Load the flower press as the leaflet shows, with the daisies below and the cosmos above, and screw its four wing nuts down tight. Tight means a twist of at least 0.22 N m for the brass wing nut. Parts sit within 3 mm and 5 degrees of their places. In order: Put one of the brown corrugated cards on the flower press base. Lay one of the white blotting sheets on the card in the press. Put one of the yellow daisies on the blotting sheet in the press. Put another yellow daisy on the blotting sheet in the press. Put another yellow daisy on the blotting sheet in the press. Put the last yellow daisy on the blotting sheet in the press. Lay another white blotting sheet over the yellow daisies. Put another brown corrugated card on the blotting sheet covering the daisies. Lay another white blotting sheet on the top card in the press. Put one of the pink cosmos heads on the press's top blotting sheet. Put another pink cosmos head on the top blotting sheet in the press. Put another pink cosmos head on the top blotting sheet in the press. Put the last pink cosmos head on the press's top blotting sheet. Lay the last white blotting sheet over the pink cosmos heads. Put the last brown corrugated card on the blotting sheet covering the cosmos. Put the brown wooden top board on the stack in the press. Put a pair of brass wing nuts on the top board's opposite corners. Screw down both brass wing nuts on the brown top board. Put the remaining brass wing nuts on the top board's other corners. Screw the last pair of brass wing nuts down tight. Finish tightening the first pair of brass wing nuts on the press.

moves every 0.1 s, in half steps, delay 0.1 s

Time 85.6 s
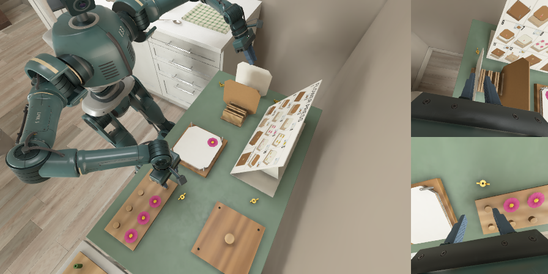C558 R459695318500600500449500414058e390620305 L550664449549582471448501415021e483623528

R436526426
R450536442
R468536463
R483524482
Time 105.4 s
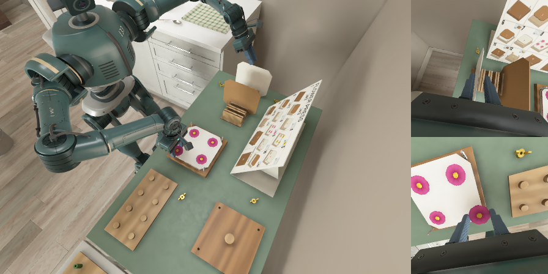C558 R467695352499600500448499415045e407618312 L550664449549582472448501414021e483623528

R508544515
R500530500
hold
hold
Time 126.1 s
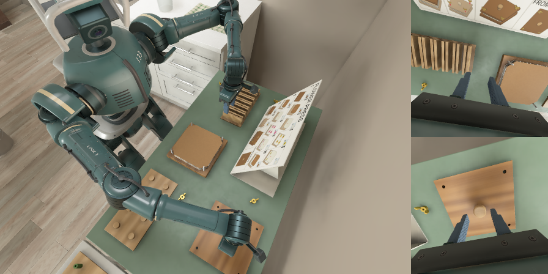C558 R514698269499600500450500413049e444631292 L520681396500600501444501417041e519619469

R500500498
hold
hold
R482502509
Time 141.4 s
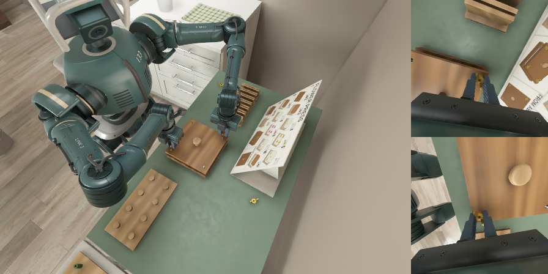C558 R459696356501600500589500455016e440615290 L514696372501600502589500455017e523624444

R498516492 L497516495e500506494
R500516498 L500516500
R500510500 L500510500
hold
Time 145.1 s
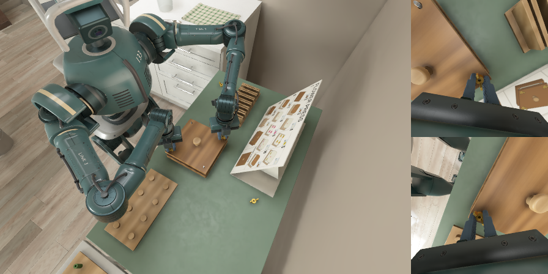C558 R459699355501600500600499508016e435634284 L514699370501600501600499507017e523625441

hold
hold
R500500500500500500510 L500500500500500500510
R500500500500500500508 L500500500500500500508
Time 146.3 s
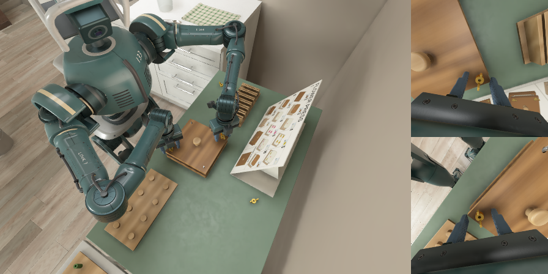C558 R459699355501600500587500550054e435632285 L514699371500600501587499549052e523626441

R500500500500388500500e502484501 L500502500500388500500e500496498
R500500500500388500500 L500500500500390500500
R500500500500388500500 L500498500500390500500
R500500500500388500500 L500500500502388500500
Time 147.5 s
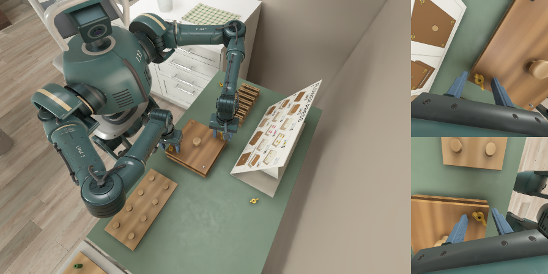C558 R459699355500600500401500512054e437623286 L514699371500600501401500513055e523625441

R500500500500390500500e503486505 L498500500500388500500
R500500500500388500500 L500500502500388500500
R500500500500388500500 L500500500500390500500e500496498
R500500500500388500500 L500500500500390500500
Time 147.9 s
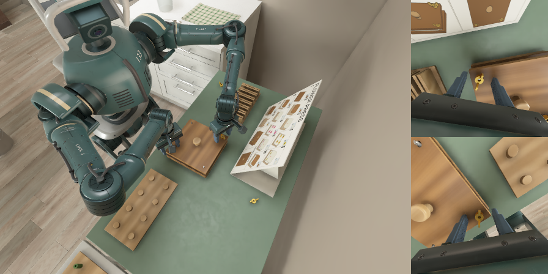C558 R459699355500600500425500434054e438621287 L514699371500600501424501435055e523626442

R500500500500388500500e500488502 L500500500500388500500
R500500500500388500500 L500500500500388500500
R500500500500390500500 L500500500500388500500e500496500
R500500500500390500500 L500500500502388500500
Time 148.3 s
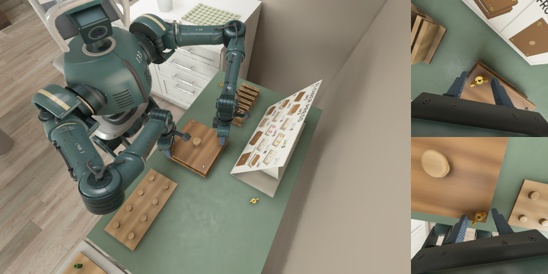C558 R459699355501600500499500400054e438619287 L514699371500600501497501400055e523626442

R500500500500388500500 L500500500502388500500
R500500500500388500500e501488504 L500500500500388500500
R500500500500396500500 L500500500500396498500e500496498
R500500500498434500500 L500500500500436498500
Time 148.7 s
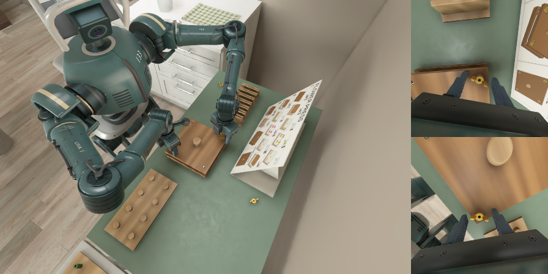C558 R459699355500600501573500432054e438617288 L514699370500600502573501431055e523626441

L500500500500478500500
hold
R500500500500500500460 L500500500500500500460
R500500500502500500460 L500500500500500500460
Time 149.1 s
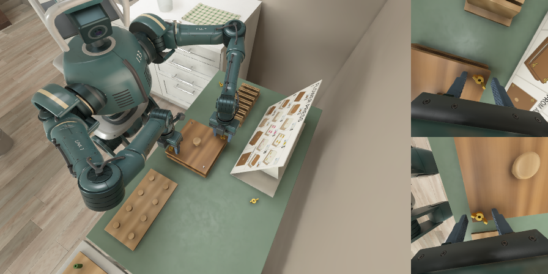C558 R459699355500600500590500456054e438616288 L514699371500600502589500455055e523625441

R500500500502500500460 L500500500500500500460
R500500500500500500466 L500500500500500500468
hold
hold
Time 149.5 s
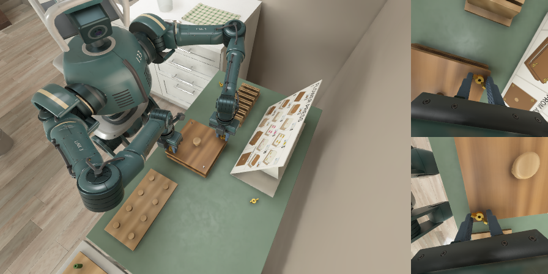C558 R459699355500600500590500456027e438616288 L514699370500600502589500455027e523625441

hold
hold
R500500500500508500500 L500500500500508500493
R500500500500548500494 L500500500500546500504
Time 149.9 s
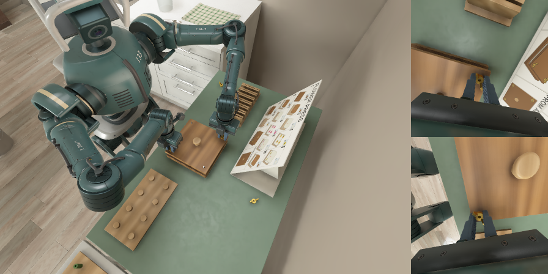C558 R459699355500600500590500456017e438616288 L514699371500600502589500455017e523625441

R500500500500588500500 L500500500500588500500
R500500500500608500500 L500500500500608500500e500498500
R502500500500612500500 L500500500500612500500
R502500500500612500500 L500500500500612500500
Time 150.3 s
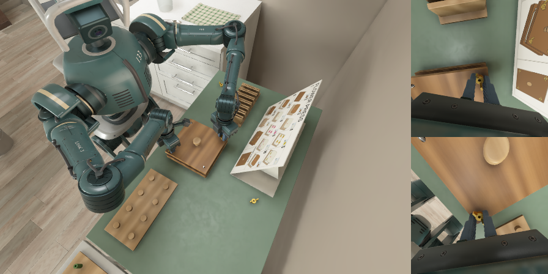C558 R459699355500600500553500415016e438618288 L514699371501600501553501415017e523625441

R502500500500612500500e497504497 L500500500500612502500e502498501
R501500498500612500500 L500500500500612502500
R501500498500610500500 L500500500500612500500
R501500498500612500500 L500500500500612500500e500498500
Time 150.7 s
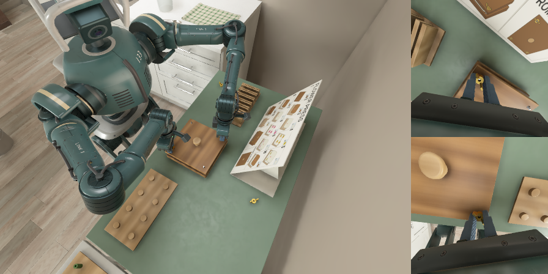C558 R459699355500600500473500404016e438619287 L514699371501600501472501404017e523625441

R501500498498612500500 L500500500500610500500
R501500498498612500500 L500500500500610500500
R500500498500612498500 L500500500500612502500e500498500
R500500498500612498500 L500500500500612502500
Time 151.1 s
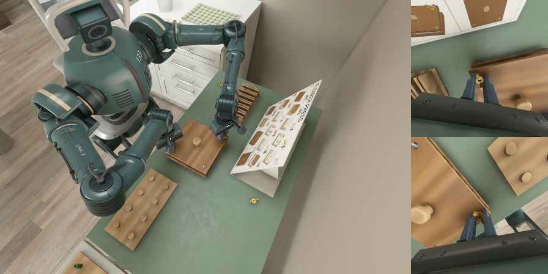C558 R459699355500600500411500455016e437622286 L514699371501600501410501455017e523626442

R500500498500612500500e497506497 L500500500500612500500
R500500498500612502500 L500500500500612500500e500498500
R500500498500612500500 L500500500500612500500
R500500500500612500500 L500500500500612500500
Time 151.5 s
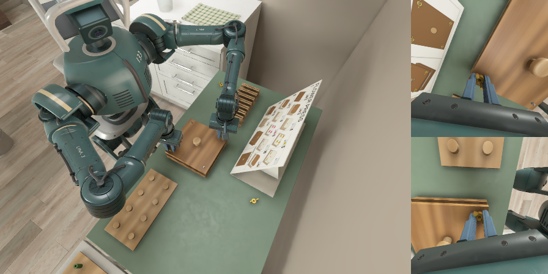C558 R459699355500600500407500536016e437624286 L514699371500600501407500537017e523626441

R500500500500612500500 L500500500500612500500e500500500
R500500500500612500500 L500500500500612500500
R500500500500612502500 L500500500500612500500e500494498
R500500500500612502500 L500500500500612500500
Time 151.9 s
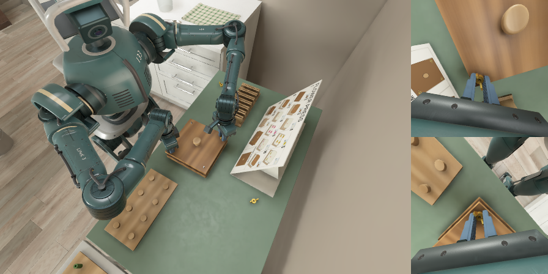C558 R459699355501600500464500593016e436627285 L514699371501600501465499594017e523626441

R500500500500610500500e500508498 L500500500500612500500
R500500500500610500500 L500500500500612500500
R500500500500612500500 L500500500500612502500
R500500500500612500500 L500500500500612502500e500498500
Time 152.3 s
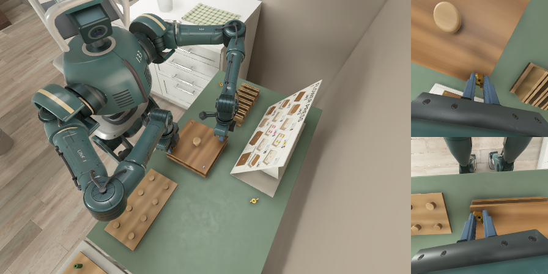C558 R459699355500600500545500589016e436630285 L514699371501600501546499589017e523626441

R500498500500612500500 L500500500500610500500
R500498500500612500500 L500500500500610500500
R500498500500604500500e497508497 L500500500500604500500e500496498
R500498500500566500500 L500500500500566500500
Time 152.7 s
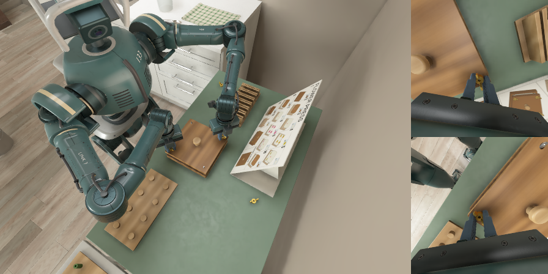C558 R459699355501600500596499526016e435633284 L514699371500600502597499526017e523626441

L500500500500524500500
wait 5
R500498498
hold
hold
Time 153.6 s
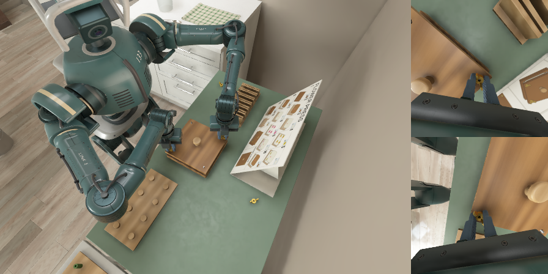C558 R459699355501600500600499498016e435634284 L514699371501600502600499497017e523625441

R500498498500500500510 L500500500500500500510
R500498498500500500508 L500500500500500500507
R500498500
hold
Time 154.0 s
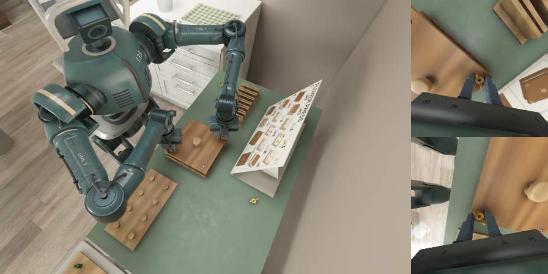C558 R459699355501600500600499498024e435634284 L514699370501600502600499497024e523625441

R500500500500476500530 L500500500500476500530
R500500500500432500500 L500500500500432500500
R498500500500400500500 L500500500500400500500
R500500500500390500500e505480503 L500500500500390500500e500496502
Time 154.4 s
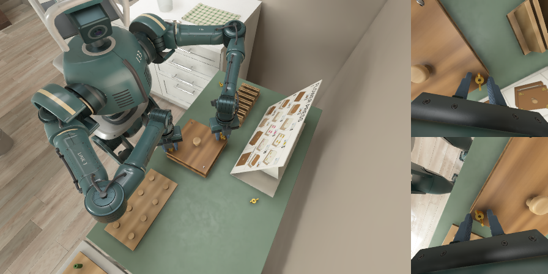C558 R459699355501600500595499530038e435633284 L514700371500600502596499530040e523626441

R500500500500388500500 L500498500500388500500
R500500500500388500500 L500498500500388500500
R500500500500388500500 L500500500500388500500e500502500
R500500500500388500500 L500500500500388498500
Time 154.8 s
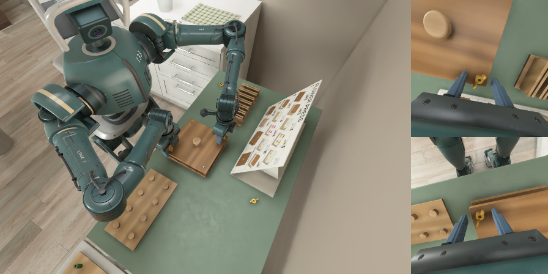C558 R459699355500600500541500591054e435630284 L514699371500600501542499591054e523626442

R500500500500390500500e503484503 L500500500500388498500e500494500
R500500500500390498500 L500500500500390500500
R500498500500388498500 L500498498500390500500
R500498500500388500500e503486505 L500500500500388502500
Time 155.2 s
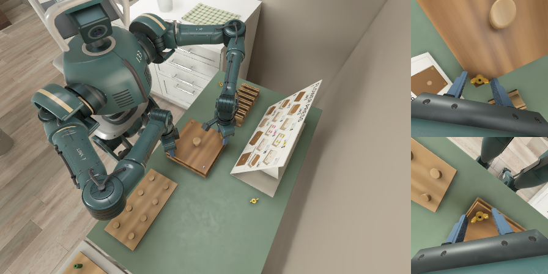C558 R459699355501600500460500592054e436627285 L514699371501600501461499592054e523625442

R500500500500388500500 L500500500500388500500
R500500500500388500500 L500500500500388500500e500494498
R500500500500390500500 L500500500500388500500
R500500500500390500500e503486505 L500500500500388500500
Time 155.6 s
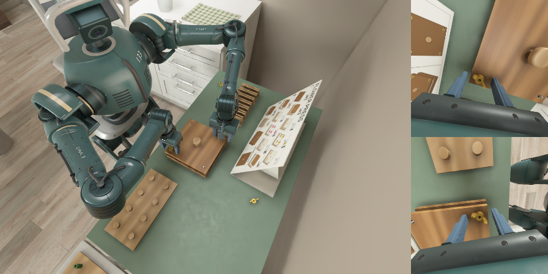C558 R459699355501600500405501532054e437624285 L514699370501600501406500533054e523625442

R500500500500388500500 L500500500500390500500
R500500500500388500500 L500500500500390500500
R500500500500388500500 L500500500500388500500e500498500
R500500500500388500500 L500500500500388500500
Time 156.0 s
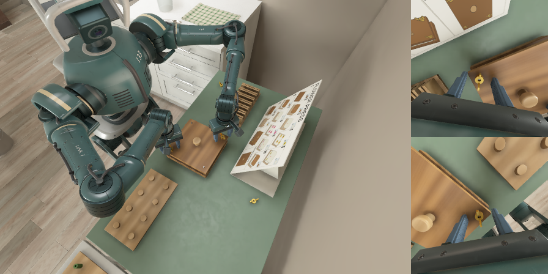C558 R459699355500600500413501451054e437622286 L513699370501600501412501452054e523626442

R500500500500388500500e504484507 L500500500500388500500
R500500500500390500500 L500500500500388500500
R500500500500390500500 L500500500500388500500e500494498
R500500500500388500500 L500500500500388500500
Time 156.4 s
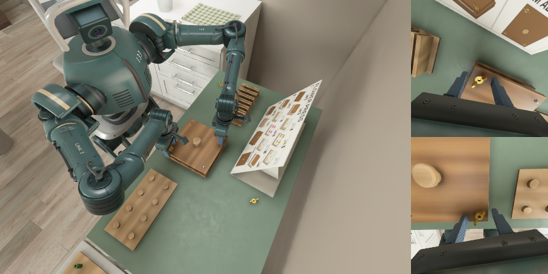C558 R459699355500600500477500403054e437619287 L514699370501600501477501403054e523626441

R500500500500388500500 L500498500500390500500
R500500500500388500500e500488502 L500500500500390500500
R500498500500388500500 L500500500500388500500
R500498500500388498500 L500500500500388500500e500494498
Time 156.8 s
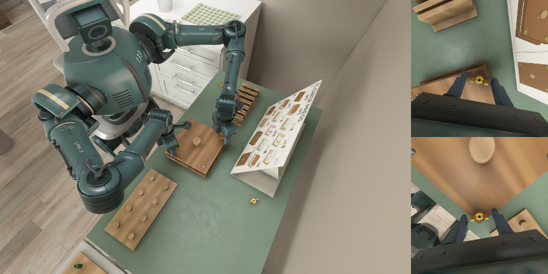C558 R459699355500600500557500418054e438618287 L514699370501600501556501417054e523626441

R500500500500414498500 L500500500500414500500
R500502500498458500500 L500500500500458500500
R500500500
R500500500500500500500
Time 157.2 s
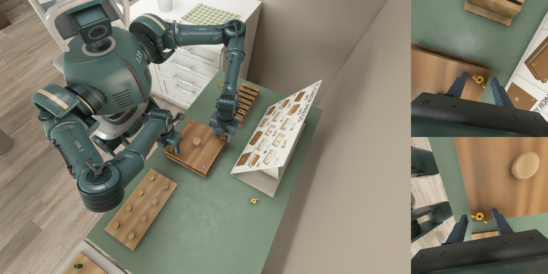C558 R459699355500600500590500456054e438617288 L514699370500600501589501455054e523625441

R500500500500502500460 L500500500500500500460
R500500500500500500460 L500500500500500500460
R500500500500500500460 L500500500500500500462
R500500500500500500468
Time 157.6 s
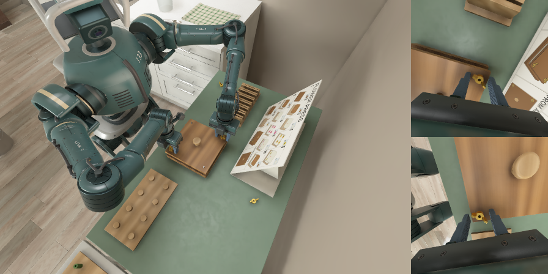C558 R459699355500600500590500456038e438617288 L514699371500600501589501455035e523625441

hold
hold
hold
hold
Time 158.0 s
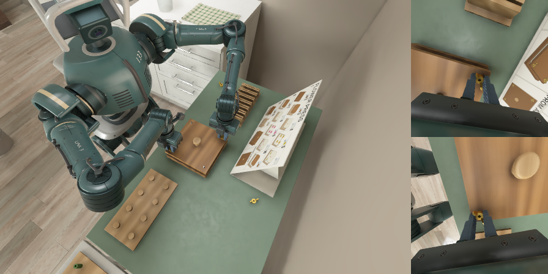C558 R459699355500600500590500456017e438617288 L514699371500600502589501455017e523625441

R500500500500526500493 L500500500500526500493
R500500500500570500504 L500500500500570500504
R500500500500600500500e500504498 L500500500500600500500
R500500500500610500500 L500500500500610500500
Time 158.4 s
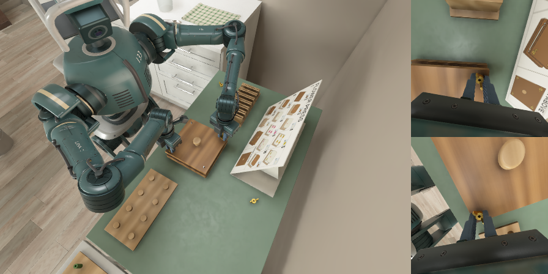C558 R459699355500600500570500428017e438617288 L514699371500600502569501428017e523625441

R500500500500612500500 L500500500500612500500e500496500
R500500500500612500500 L500500500500612500500
R500500498500612500500 L500500500500612500500
R501500498500612500500 L500500500500612502500e500498500
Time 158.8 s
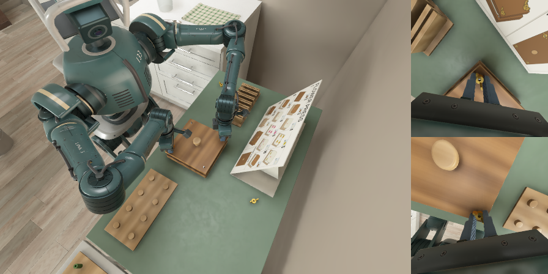C558 R458699355500600500494500400017e438619287 L514699371501600502493502400017e523625441

R501500498500612500500 L500500500500612502500
R501500498500612498500e497506497 L500500500500612500500
R500500498500612498500 L500500500500612500500e500498500
R500500498500612500500 L500500500500612500500
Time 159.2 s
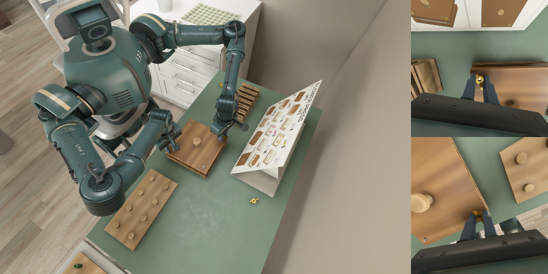C558 R459699355500600500422500437017e437621286 L514699371501600501421501438017e523626441

R500500498500612500500 L500500500500610500500
R500500498500612500500 L500500500500610502500e500498500
R500500498500612500500 L500500500500612502500
R500500498500612502500e500502502 L500500500500612500500
